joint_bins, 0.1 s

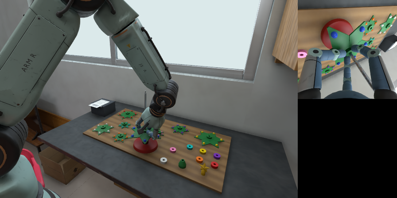R joints 24 23 116 51 47 -131, 433 -53 97, 20 49 -85, 33 78 53, 19, tips 0 -12 132, 18 9 147, -18 10 147. Torso joints 278. Base. Camera -35 -435 482, 73 58 -36, 62 -78 0

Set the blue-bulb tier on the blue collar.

128 131 128 130 126 125 8 128 128 128 128 128 128 128 128 128 128 128 128 128
